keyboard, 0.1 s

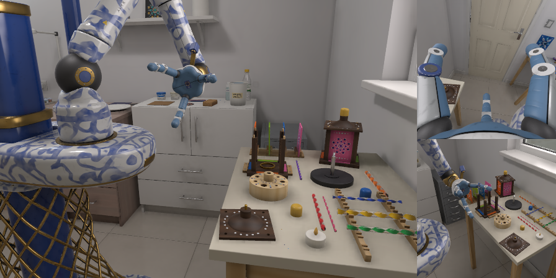R -68 87 693, -14 7 -99, -93 32 15, 142, tips 0 -82 147, 71 41 147, -71 41 147. Base. Camera 363, 0 28 96, 100 2 0

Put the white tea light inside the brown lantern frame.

B 18 10 0.9
